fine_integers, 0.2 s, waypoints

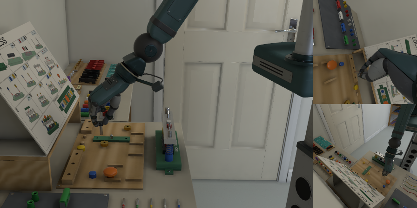R 119 643 150, 29 10 -95, -29 96 1, 2, tips 15 35 124, 16 60 125, 7 44 64. Base. Camera -768 759 558, 89 -27 -37, -28 -96 3
11885,64306,15021,-4180,28008,779,156,1493,3526,12425,1558,5972,12544,690,4392,6358,0,0,0

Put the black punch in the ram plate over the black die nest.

14014,59006,15298,-3588,28096,556,71,1583,4806,11987,1746,4762,12050,688,4495,6305,16,0,1
